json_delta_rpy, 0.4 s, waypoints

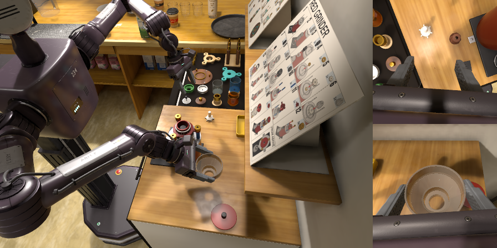R 625 -149 177, 79 10 -61, 13 -99 0, 90. L 496 226 198, 34 -16 -93, -42 -91 0, 67. Base. Camera 659 -541 856, -16 63 -76, 98 16 -7

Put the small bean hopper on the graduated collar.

{"right": {"position": {"x": -91.6, "y": 30.3, "z": 130.9}, "rotation": {"roll": 0.2, "pitch": 0.2, "yaw": 4.0}, "grip": 0.73}, "left": {"position": {"x": 0.2, "y": 0.1, "z": 0.0}}, "base": {"forward": 0.0, "left": -0.1, "turn_left": 0.0}}
